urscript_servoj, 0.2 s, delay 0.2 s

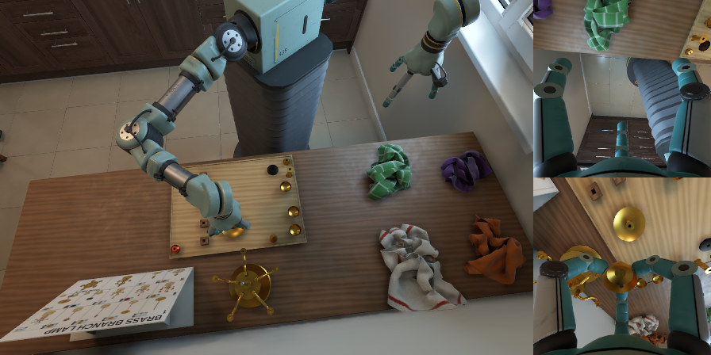R joints 46 80 -42 99 -135 117 68, 395 -525 213, 0 1 -100, 2 100 1, 35, tips 0 -29 132, 20 11 132, -21 12 133. L joints 110 29 -89 99 -113 121 -60, 472 112 396, 0 0 -100, 0 -100 0, 142, tips 0 82 147, 71 -41 147, -71 -41 147. Torso joints 466. Base. Camera 623 -553 1010, -31 24 -92, 66 75 -2
servoj([0.7996, 1.3964, -0.7300, 1.7340, -2.3555, 2.0397, 1.1912]) # right
rq_move(192) # right
set_thumb([0.000, -0.029, 0.132]) # right
set_index([0.020, 0.011, 0.132]) # right
set_middle([-0.021, 0.012, 0.133]) # right
servoj([1.9190, 0.5017, -1.5450, 1.7291, -1.9647, 2.1153, -1.0409]) # left
rq_move(0) # left
set_thumb([0.000, 0.082, 0.147]) # left
set_index([0.071, -0.041, 0.147]) # left
set_middle([-0.071, -0.041, 0.147]) # left
set_torso([0.466])
set_base([0.000, 0.000, 0.0000])

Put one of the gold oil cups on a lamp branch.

servoj([1.0443, 1.1681, -0.8605, 1.3520, -2.5640, 2.1490, 0.9392]) # right
rq_move(218) # right
set_thumb([0.000, -0.026, 0.131]) # right
set_index([0.014, 0.008, 0.130]) # right
set_middle([-0.015, 0.009, 0.130]) # right
servoj([1.9190, 0.5031, -1.5433, 1.7341, -1.9641, 2.1156, -1.0373]) # left
set_base([0.000, 0.000, 0.0002])
